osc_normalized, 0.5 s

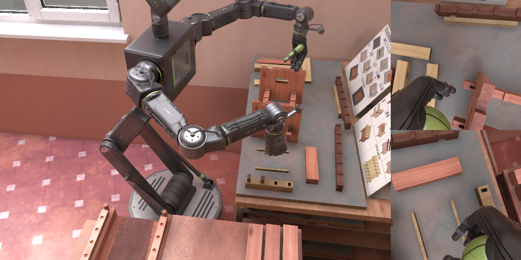R 511 -91 913, -46 52 -72, 61 -39 -68, 14, tips 15 26 125, 15 67 125, 6 43 74, -10 40 66, -21 39 60. L 464 372 992, -33 -63 -70, -34 -61 71, 96, tips 15 13 123, 21 -104 125, 4 -107 126, -12 -107 121, -28 -105 102. Base. Camera 750 -1223 1972, -34 68 -65, 91 41 -4

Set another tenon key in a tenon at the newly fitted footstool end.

[0.019, -0.249, -0.028, -0.124, -0.394, 0.396, 0.70, 0.000, 0.000, 0.000, 0.000, 0.000, 0.000, 0.000, 0.000, 0.000, 0.000, 0.000, 0.000, 0.000, 0.000, 0.000, 0.049, -0.007, 0.048, 0.313, -0.236, -0.401, -1.00, 0.000, 0.000, 0.000, 0.000, 0.000, 0.000, 0.000, 0.000, 0.000, 0.000, 0.000, 0.000, 0.000, 0.000, 0.000, 0.000, 0.000, 0.000]
